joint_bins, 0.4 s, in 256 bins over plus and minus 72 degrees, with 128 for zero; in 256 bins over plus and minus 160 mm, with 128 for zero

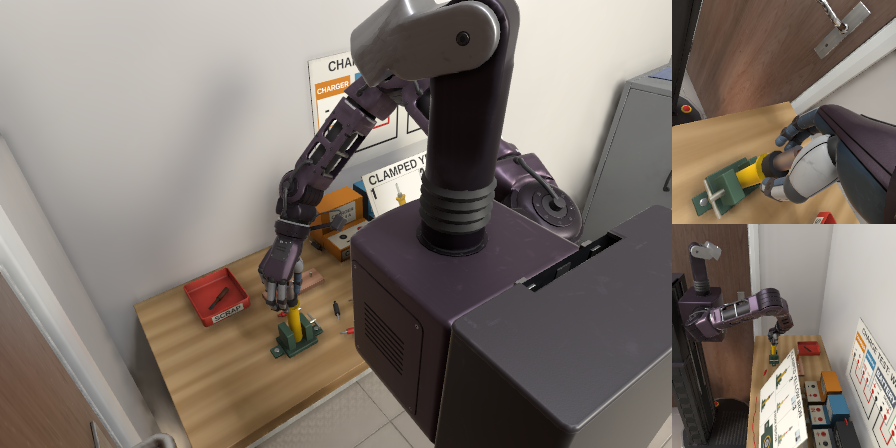R joints 119 7 -140 107 -3 28 80, 362 64 128, 1 0 -100, -52 85 0, 36, tips 13 15 104, 20 64 105, 5 64 105, -9 34 55, -18 32 49. Torso joints 654. Base. Camera -189 265 697, 71 -40 -58, -52 -85 -6

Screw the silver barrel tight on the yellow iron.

105 123 158 98 79 193 108 115 128 128 128 128 128 128 128 128 128 128 128 128 128 128 128 128 128 128 128
